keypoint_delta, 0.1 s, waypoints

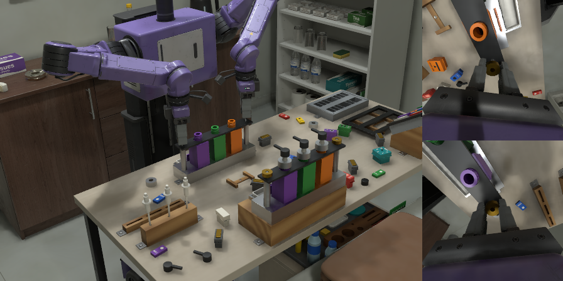R -128 771 1464, 0 100 0, 21 0 -98, 26. L 83 764 1622, 0 100 0, -9 0 100, 27. Base. Camera 926, -2 47 88, 100 5 0

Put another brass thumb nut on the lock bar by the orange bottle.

R500499500502500491497500510 L500507500503500473497500526 B500500500
